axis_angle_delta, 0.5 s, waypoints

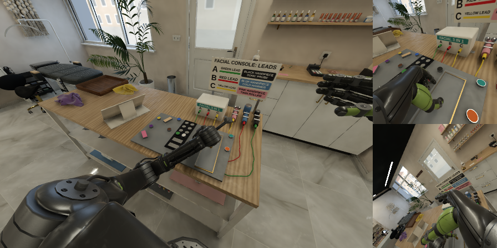R 430 -95 461, -2 99 -10, 99 3 10, 96, tips 15 -12 123, 21 106 124, 4 106 125, -13 107 122, -28 104 102. L 562 166 73, 40 -23 -89, -52 -86 -1, 25, tips 15 -19 124, 15 -75 125, 7 -43 74, -10 -40 66, -22 -39 59. Base. Camera 97 42 571, 66 38 -65, 50 -87 0

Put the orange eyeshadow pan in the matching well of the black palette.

right position: 0.0 -0.1 0.0
left position: 1.2 -9.7 -1.1; rotation: 0.25 0.35 -0.90 3.0; gripper: 2.5; thumb: 0.0 0.0 0.0; index: 0.0 0.0 0.0; middle: 0.0 0.0 0.0; ring: 0.0 0.0 -0.1; little: 0.0 0.0 0.0
base: 0.0 0.0 0.0
